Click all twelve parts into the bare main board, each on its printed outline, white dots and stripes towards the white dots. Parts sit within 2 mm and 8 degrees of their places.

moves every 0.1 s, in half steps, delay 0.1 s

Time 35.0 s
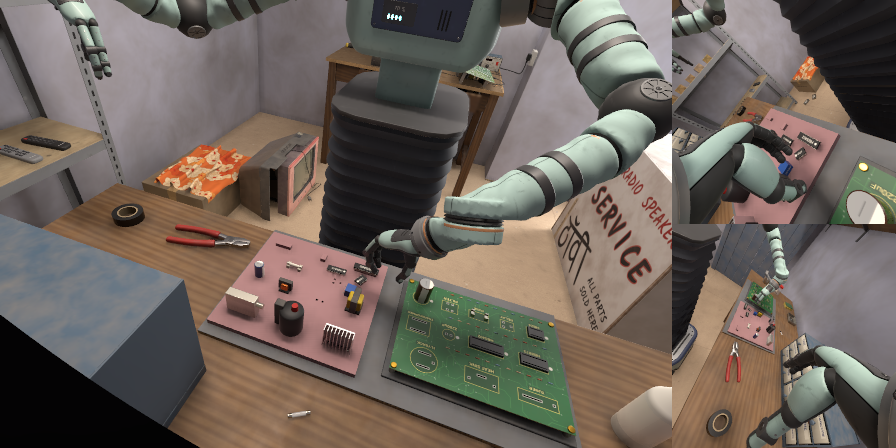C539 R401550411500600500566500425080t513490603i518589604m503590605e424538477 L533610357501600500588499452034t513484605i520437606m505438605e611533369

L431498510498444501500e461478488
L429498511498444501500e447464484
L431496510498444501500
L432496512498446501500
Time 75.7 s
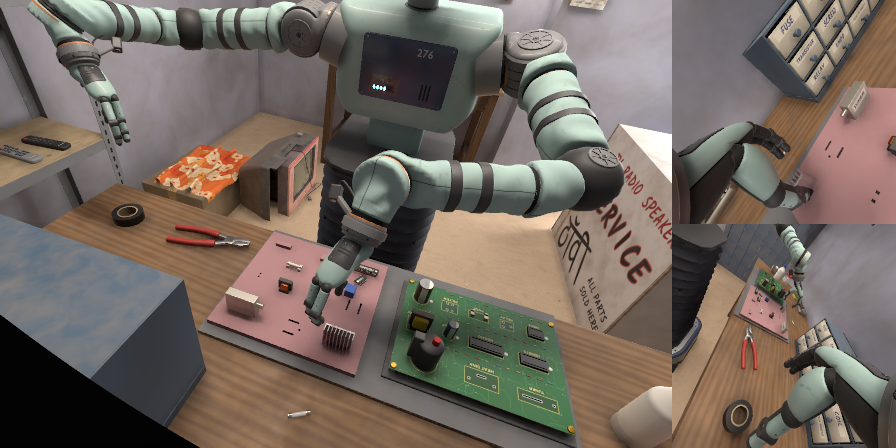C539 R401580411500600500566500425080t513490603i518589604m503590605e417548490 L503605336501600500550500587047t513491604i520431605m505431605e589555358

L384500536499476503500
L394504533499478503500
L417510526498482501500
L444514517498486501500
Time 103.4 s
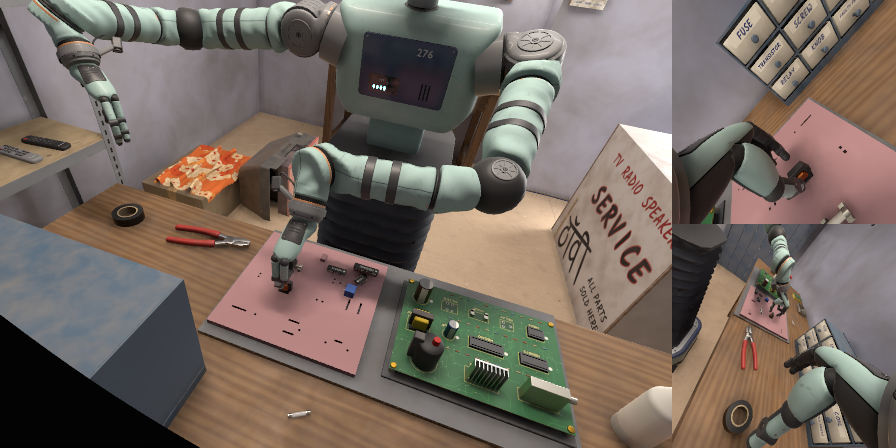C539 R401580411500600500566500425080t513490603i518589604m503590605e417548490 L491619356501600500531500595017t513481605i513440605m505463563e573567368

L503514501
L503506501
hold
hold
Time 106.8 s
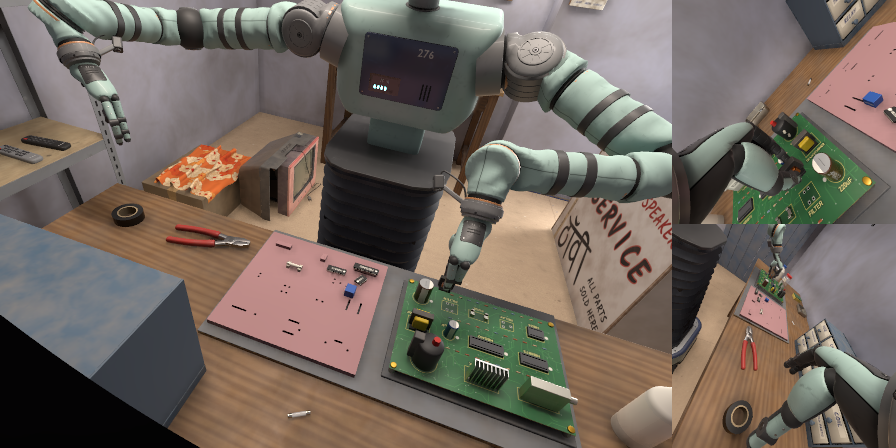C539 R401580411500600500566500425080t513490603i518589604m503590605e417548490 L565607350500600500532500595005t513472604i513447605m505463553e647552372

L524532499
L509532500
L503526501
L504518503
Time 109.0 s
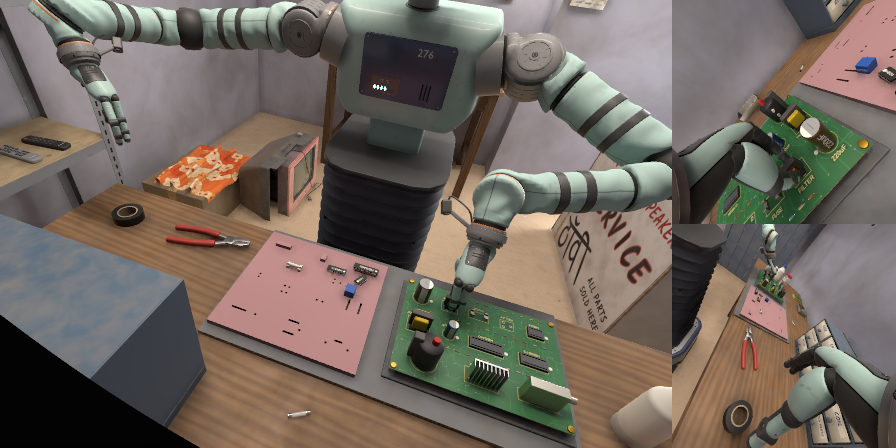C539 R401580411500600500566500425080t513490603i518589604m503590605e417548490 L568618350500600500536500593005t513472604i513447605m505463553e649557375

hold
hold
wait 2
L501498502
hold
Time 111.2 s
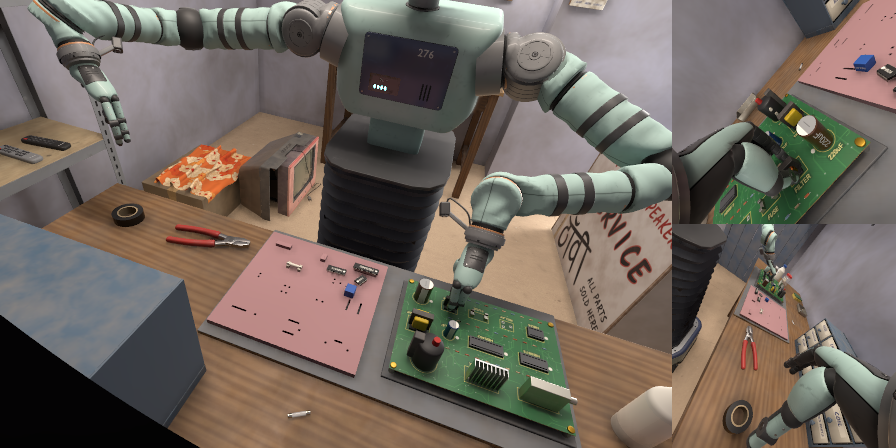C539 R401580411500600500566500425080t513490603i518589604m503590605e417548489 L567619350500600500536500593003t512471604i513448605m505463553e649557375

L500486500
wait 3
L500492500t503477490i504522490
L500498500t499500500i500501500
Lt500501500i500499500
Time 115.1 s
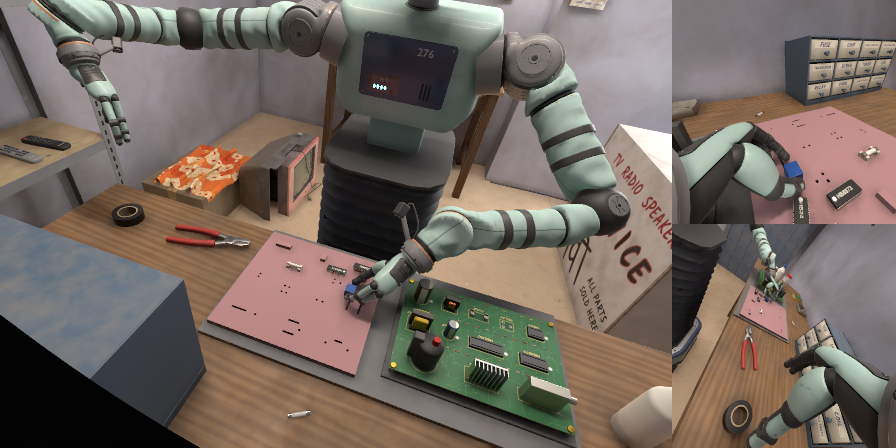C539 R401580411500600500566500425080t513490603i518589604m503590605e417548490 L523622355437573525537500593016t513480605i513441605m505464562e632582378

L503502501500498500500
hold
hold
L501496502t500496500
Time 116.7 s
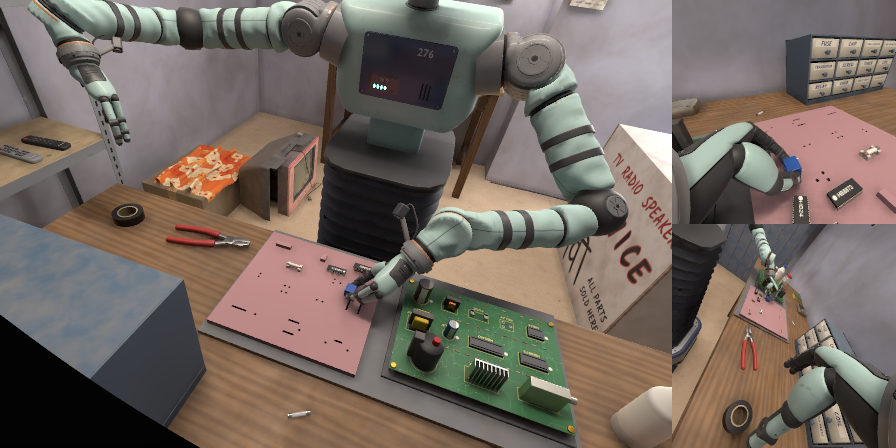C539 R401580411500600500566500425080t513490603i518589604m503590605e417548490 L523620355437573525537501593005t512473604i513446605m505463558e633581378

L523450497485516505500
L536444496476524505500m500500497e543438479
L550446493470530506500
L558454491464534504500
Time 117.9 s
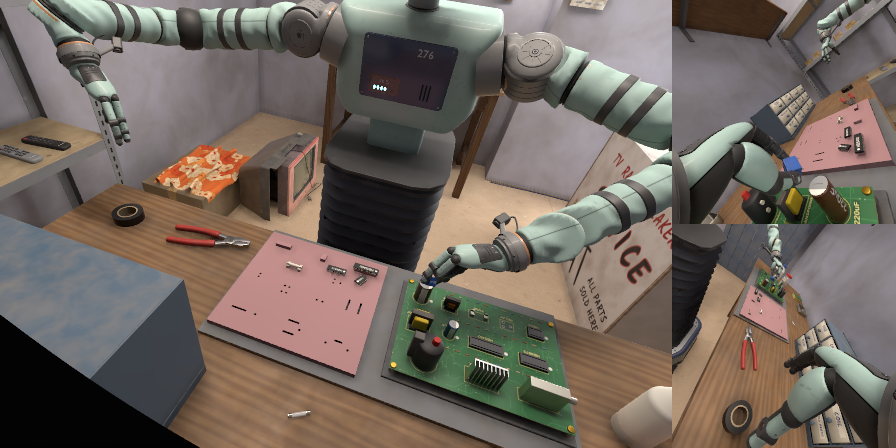C539 R401580411500600500566500425080t513490603i518589604m503590605e417548490 L557605349450587498584548524006t513473605i513446605m505462553e657542379

L562498494454526485500
L562498494454522483500
L560498495455520482500
L560498495453518481500
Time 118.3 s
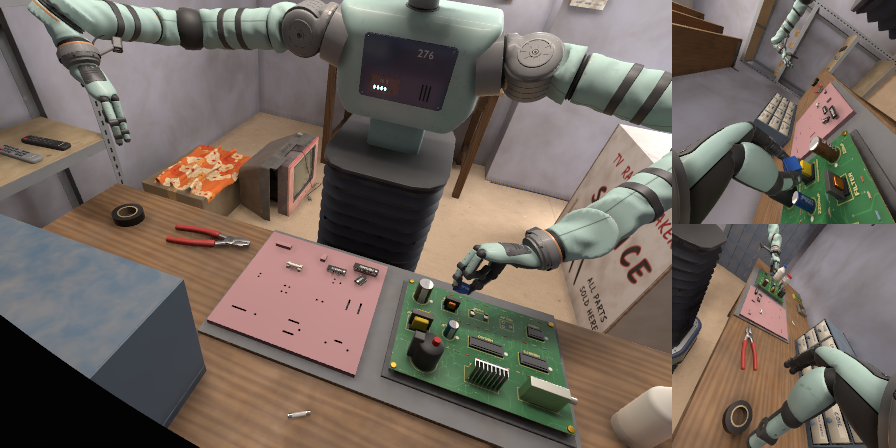C539 R401580411500600500566500425080t513490603i518589604m503590605e417548490 L571605347460588475591540492006t513473605i513446605m505462553e662535384

L560504495452514479500
L560510495453512477500
L558518496454510478500
L555526497456506479500
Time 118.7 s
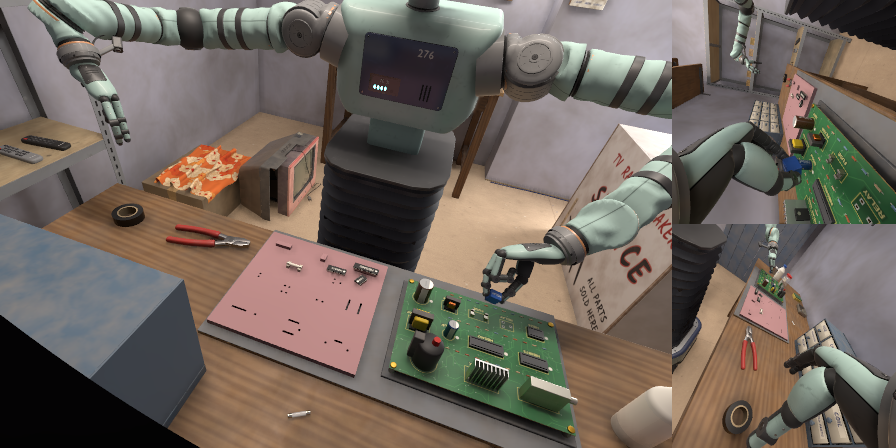C539 R401580411500600500566500425080t513490603i518589604m503590605e417548490 L584607344470580448594518472006t513473605i513446605m505462553e667532392

L544532498462502483500
L532534497471502486500
L520530499482500491500
L510522502
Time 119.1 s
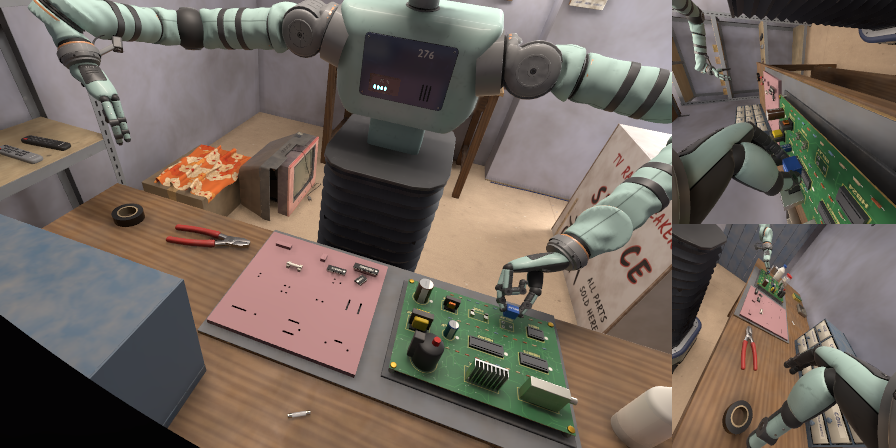C539 R401580411500600500566500425080t513490603i518589604m503590605e417548490 L591614343477569432595501468006t513473605i513446605m505462553e671539398

L504514503497500499500
L501506502
hold
Lt501484494i503516495
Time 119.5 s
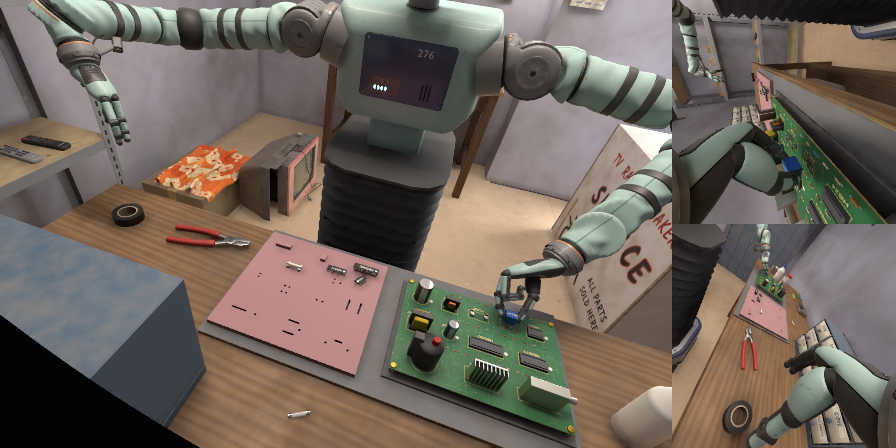C539 R401580411500600500566500425080t513490603i518589604m503590605e417548490 L592617343477568431595500468006t513473605i513446605m505462553e671541399

hold
hold
hold
hold
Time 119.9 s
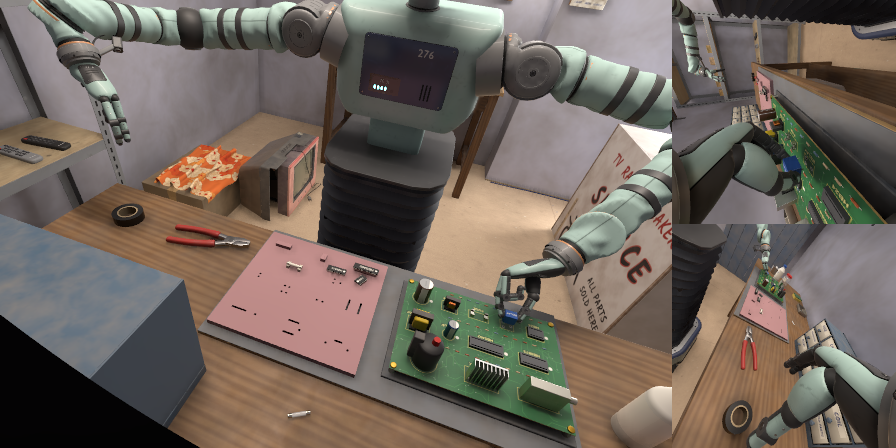C539 R401580411500600500566500425080t513490603i518589604m503590605e417548490 L592617343477569431595500468006t512472604i514445606m505462553e671541398

hold
L503498501
L504500500501502502500
L507500501504506503500
L507502501505508502500
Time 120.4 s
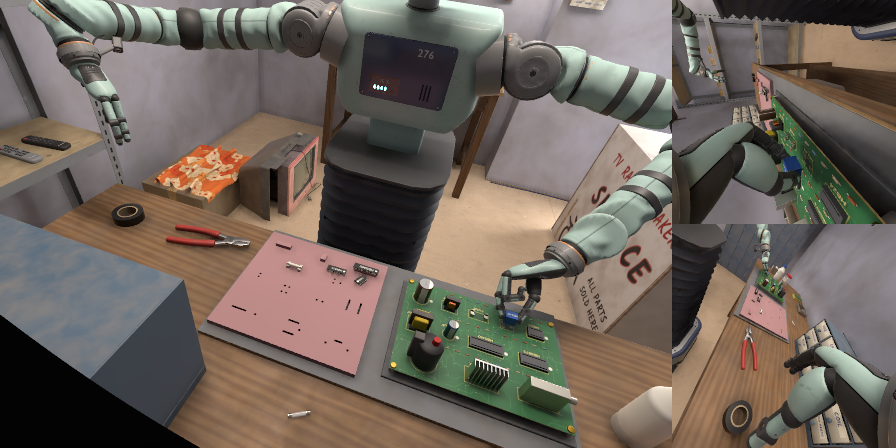C539 R401580411500600500566500425080t513490603i518589604m503590605e417548490 L592617343475569432594502467006t512472604i514445606m505462553e671541398

L504504500504506503500
L504506500503504501500
L503506501
L503504501
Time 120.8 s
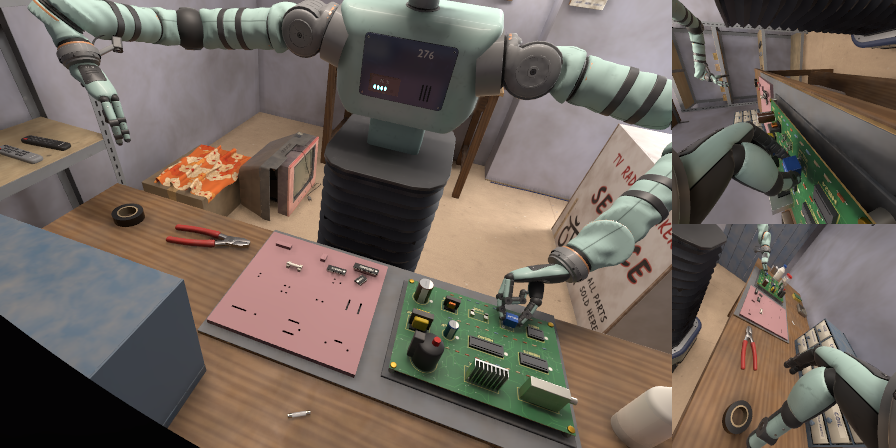C539 R401580411500600500566500425080t513490603i518589604m503590605e417548490 L593619343472570435593503463006t512472604i514445606m505462553e670541397

L502502504
hold
hold
hold
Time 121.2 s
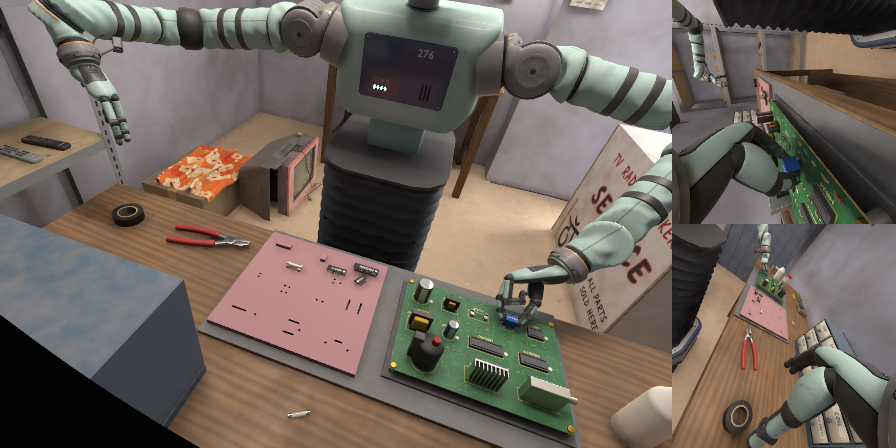C539 R401580411500600500566500425080t513490603i518589604m503590605e417548490 L593619343472570435593503463006t511472604i513445606m505462553e670542397

hold
L501496502t504485495
L501494502
L501494502
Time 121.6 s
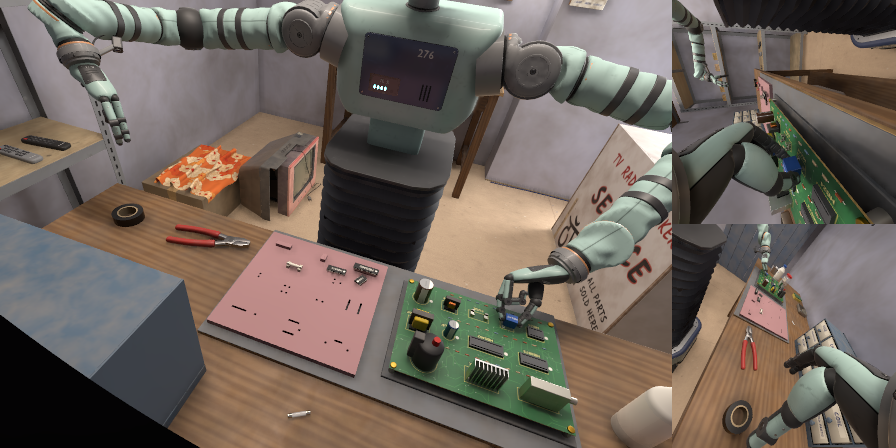C539 R401580411500600500566500425080t513490603i518589604m503590605e417548490 L593619343472571435593503463006t513472604i513445606m505462553e670541397

hold
L502498504
L502500504
L501502502
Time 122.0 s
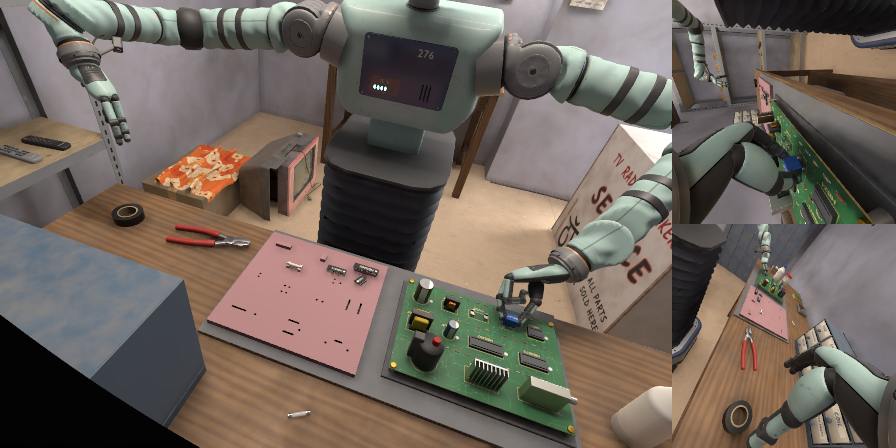C539 R401580411500600500566500425080t513490603i518589604m503590605e417548490 L593619343472571435593503463006t513472604i514445606m505462553e670541397

L501504502
hold
hold
L500502500
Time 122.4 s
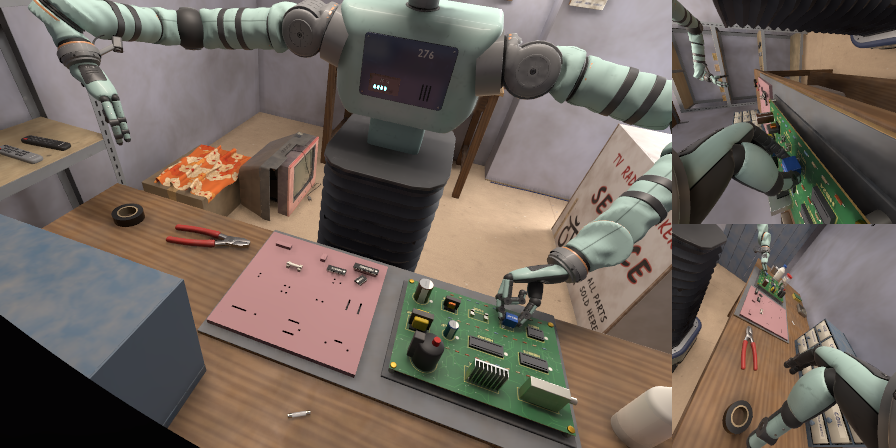C539 R401580411500600500566500425080t513490603i518589604m503590605e417548490 L593619343472570435593503463006t512472604i513445606m505462553e670542397

hold
hold
hold
L503498501
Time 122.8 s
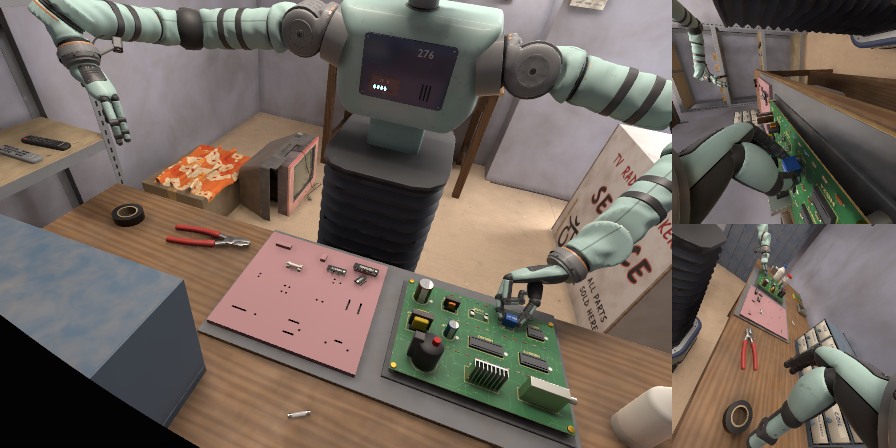C539 R401580411500600500566500425080t513490603i518589604m503590605e417548489 L593619343472570435593503463006t512472604i513445606m505462553e670542397

L503494501501500502500
L500494500503498501500
L499494498504496498500
L500496500504496498500
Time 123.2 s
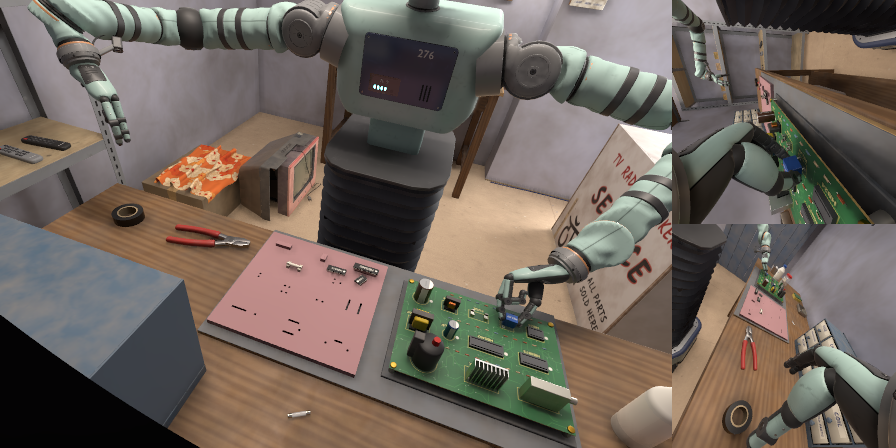C539 R401580411500600500566500425080t513490603i518589604m503590605e417548490 L592619343473571436593504464006t513472604i514445606m505462553e670541397

L501500502
hold
L503502501
hold
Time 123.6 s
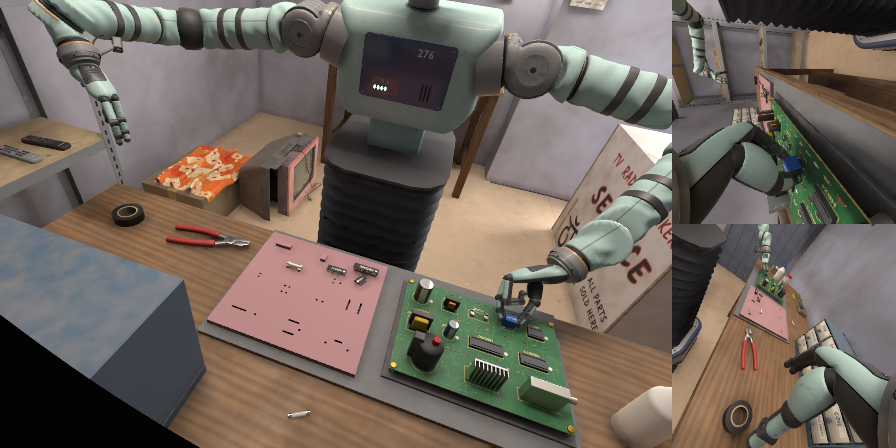C539 R401580411500600500566500425080t513490603i518589604m503590605e417548490 L593619343474572436594503466006t513472604i514445606m505462553e670541396

L501500502
hold
hold
hold
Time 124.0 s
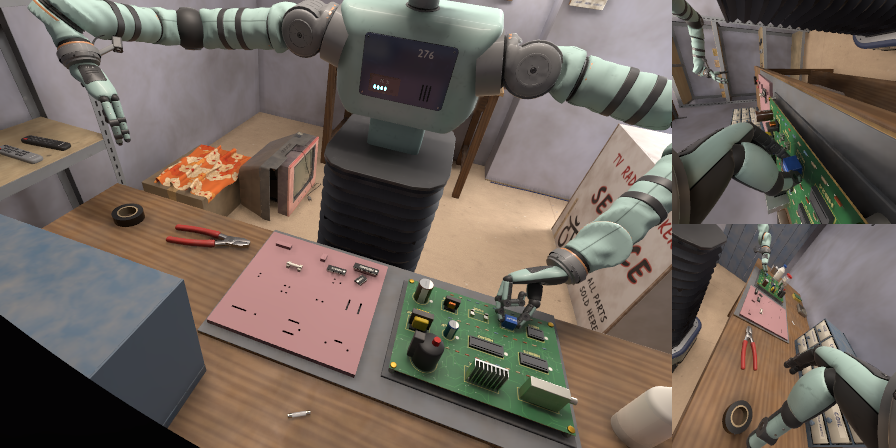C539 R401580411500600500566500425080t513490603i518589604m503590605e417548490 L592619343474572436594503466006t513472604i514445606m505462553e670541396

Lt501492498i501508498
Lt500501500i500501500
Li500499500
Lt500501500i500498500
Lt500501500i500498500
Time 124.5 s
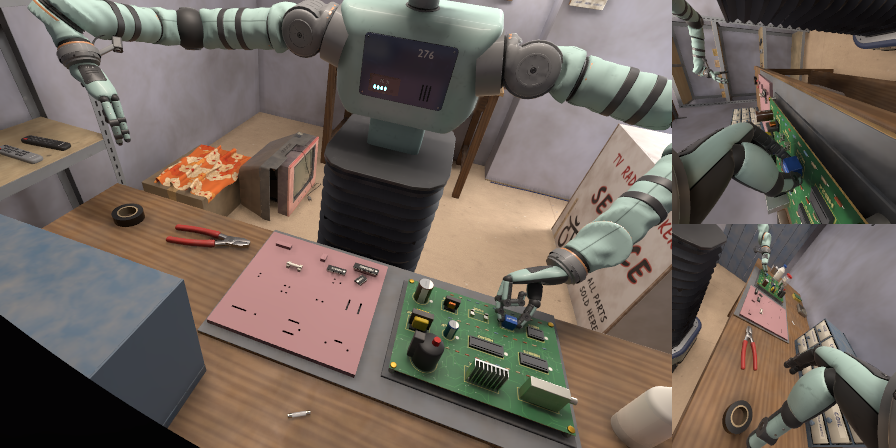C539 R401580411500600500566500425080t513490603i518589604m503590605e417548490 L592619343474572436594503466009t513474605i513444606m505462553e670541396

Lt500502500i500498500
Lt500508500i500495500m500501504
Lt500507500i500496500m500500505
Li500498500m500500505
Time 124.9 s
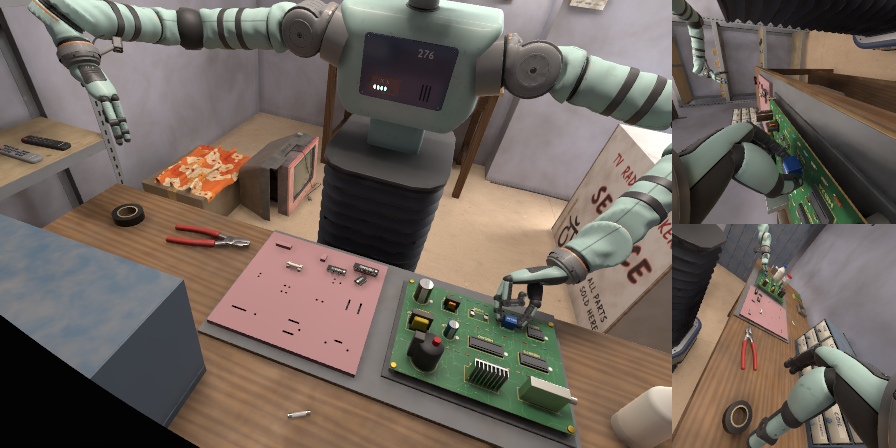C539 R401580411500600500566500425080t513490603i518589604m503590605e417548490 L592620343474572436594503466015t513479605i513440606m505463555e670541396

Lm500500505
Lm500500504
Lm500500503
Lm500500502
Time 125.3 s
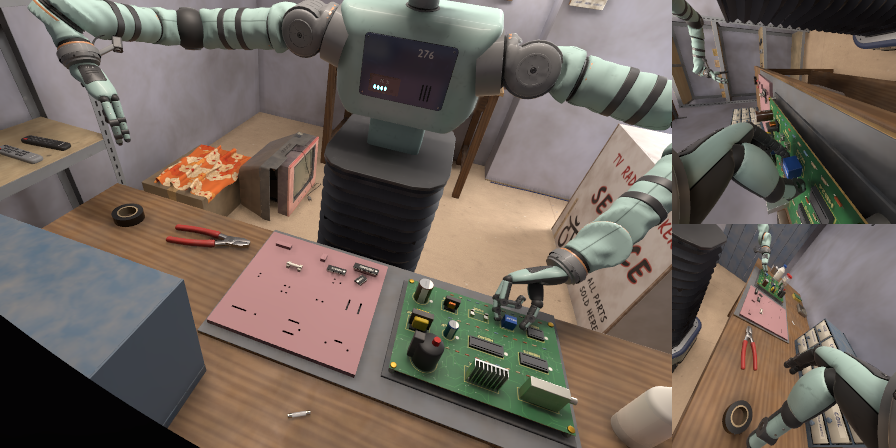C539 R401580411500600500566500425080t513490603i518589604m503590605e417548490 L592619343474572436594504466018t513482605i513439606m505463562e670541396

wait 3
L503496501
L501492502
L501484502501498502500
L501476502502494504500
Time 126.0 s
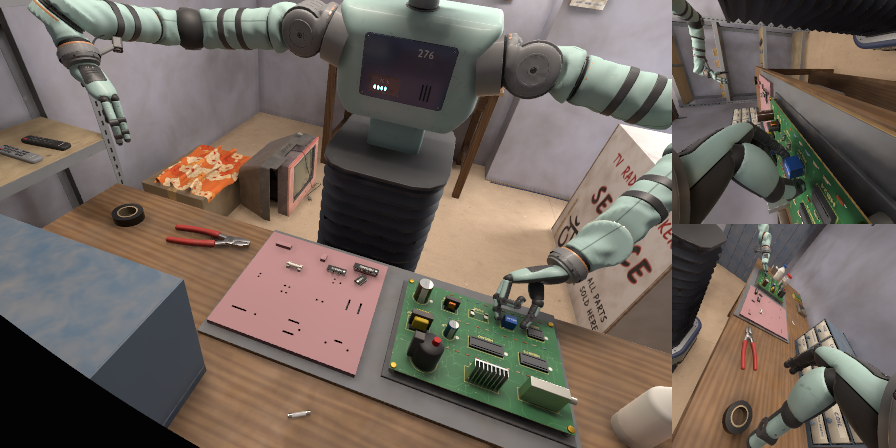C539 R401580411500600500566500425080t513490603i518589604m503590605e417548490 L592619343474572436594504466018t513482605i513439606m505463562e670541396

L501472502503486505500
L499470503504474512500
L499476503508464516500
L499486503511458517500
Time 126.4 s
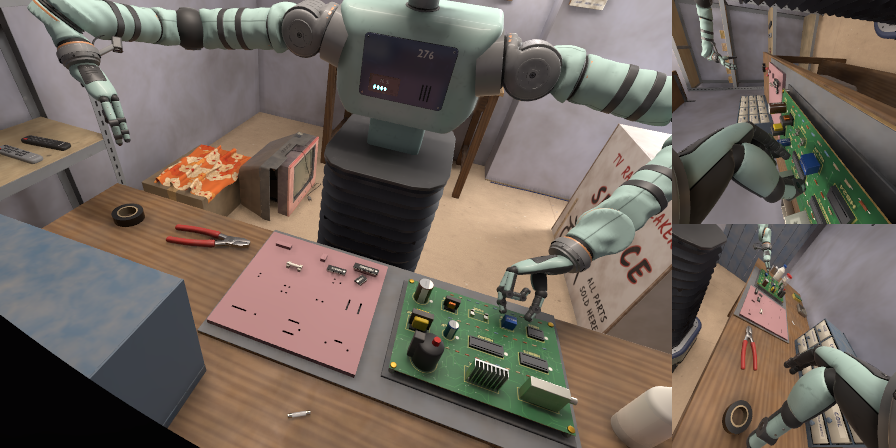C539 R401580411500600500566500425080t513490603i518589604m503590605e417548490 L592613343480573435598513484018t513482605i513439606m505463562e672542402

L498492501513454518500
L500496500516452519500
L500496500518452518500
L497496499520452517500
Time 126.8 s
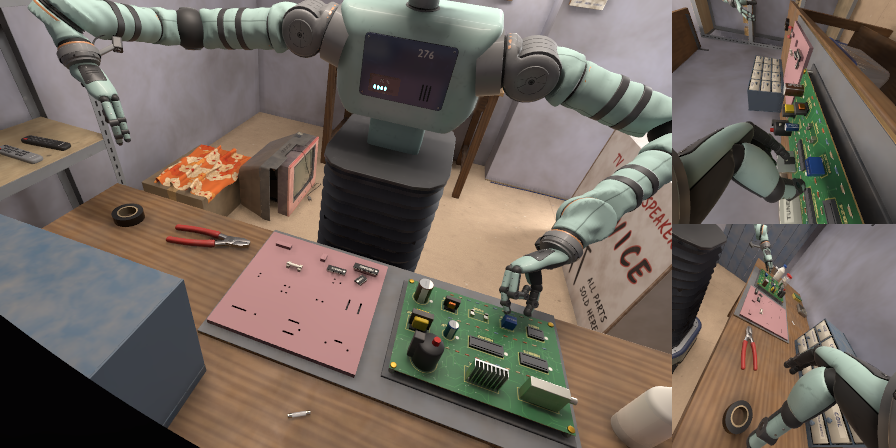C539 R401580411500600500566500425080t513490603i518589604m503590605e417548490 L592612343493579440594525521018t513482605i513439606m505463562e674554411

L497496499521452516500e491552518
L497496499523454515500
L499494498525456514500
L499496498527456513500
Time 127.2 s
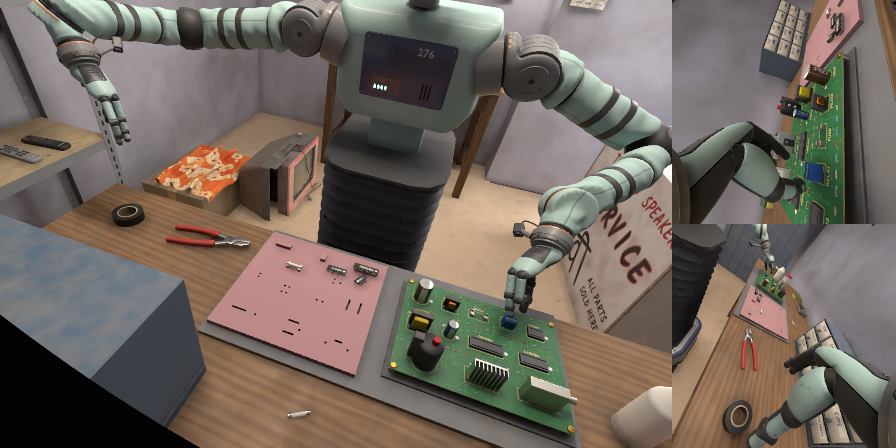C539 R401580411500600500566500425080t513490603i518589604m503590605e417548490 L592612343501589454577528557018t513482605i513439606m505463562e671564413

L501496497529458513500
L501496497531458513500
L501500497533460513500
L500504496534462510500
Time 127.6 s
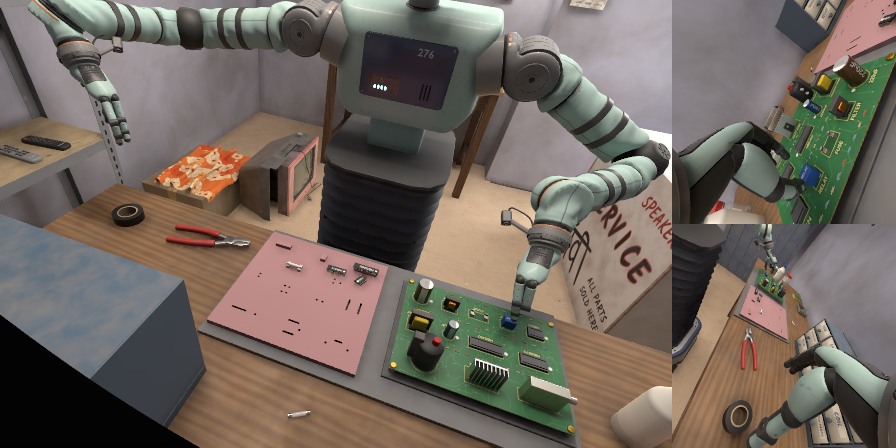C539 R401580411500600500566500425080t513490603i518589604m503590605e417548490 L592612343503597478552518584018t513482605i513439606m505463562e667571410

L503510496530466507500
L503516496525474505500
L502518499518484504500
L503516501511492504500
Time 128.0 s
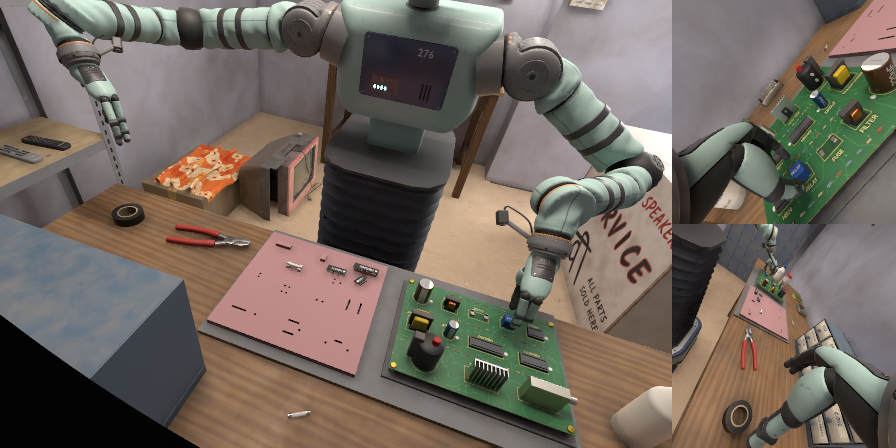C539 R401580411500600500566500425080t513490603i518589604m503590605e417548490 L592616342501600496534503594018t513482605i513439606m505463562e663574405

L503512501505496502500
L501508502
hold
hold
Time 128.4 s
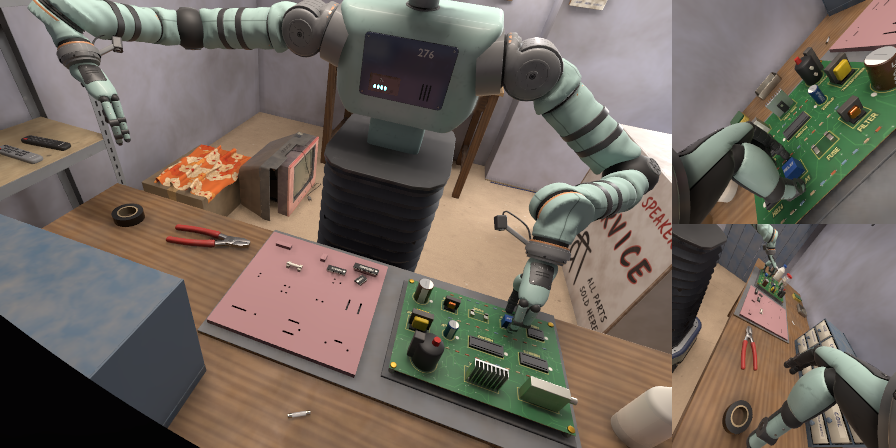C539 R401580411500600500566500425080t513490603i518589604m503590605e417548490 L592618342500600500532500595018t513482605i513439606m505463562e662576405

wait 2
Lt500495500i499507500
hold
Lt500495500i500508499
Lt500495500i501508500
Lt500496500i501507500
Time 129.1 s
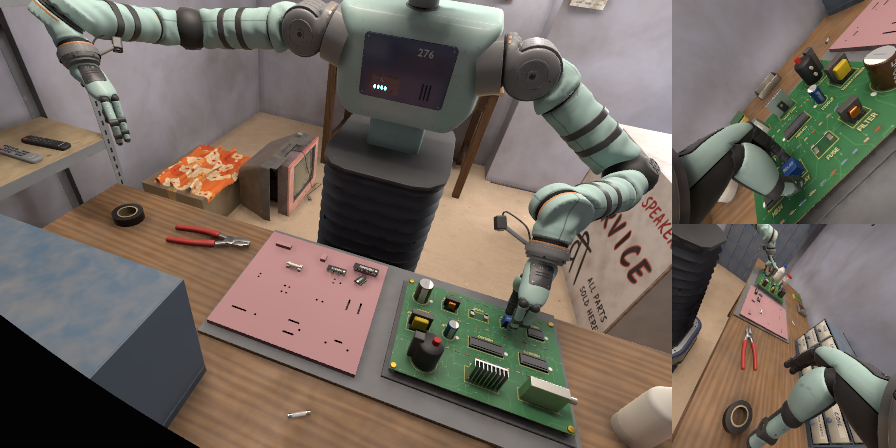C539 R401580411500600500566500425080t513490603i518589604m503590605e417548490 L592618342500600500532500595011t513478605i513446606m505463562e662576405

Lt500495500i500501500
Lt500495500i500500499
Lt500493498i501512497
L503498501t502477490i505530487m500500498
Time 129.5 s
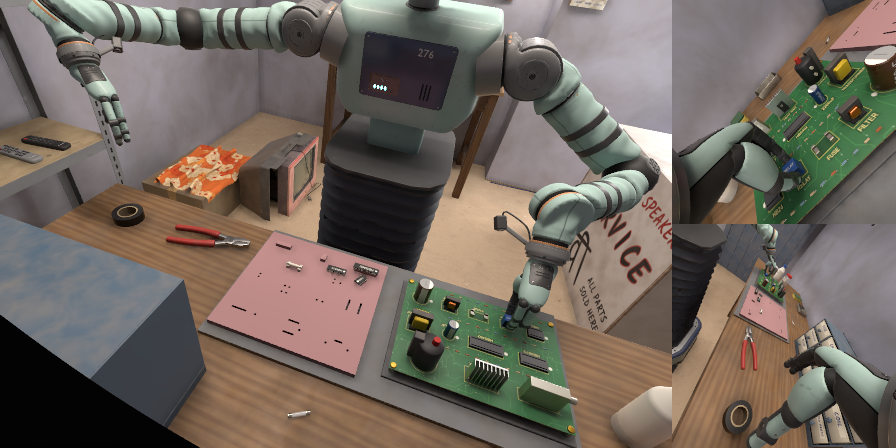C539 R401580411500600500566500425080t513490603i518589604m503590605e417548490 L592618342500600500532500595006t513473605i513447606m505463562e662576405

Lt505464479i509541474m500500497
L501500502t506460474i511543468
L502504504i510543467m500500497
L501510502
